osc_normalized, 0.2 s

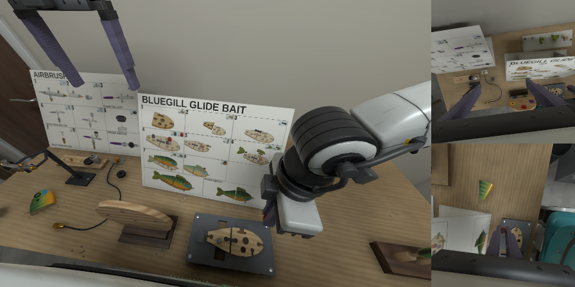R 277 -104 85, 0 -1 -100, -100 4 0, 13. L 440 296 323, 0 0 -100, 0 -100 0, 128. Base. Head 7 46. Camera 150 10 458, 69 8 -72, 12 -99 0

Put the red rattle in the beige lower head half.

[-0.160, 0.154, -0.070, -0.003, -0.010, 0.036, 1.00, 0.000, 0.000, 0.000, 0.000, 0.000, 0.000, -1.00, 0.000, 0.000, 0.000, 0.000, 0.000]
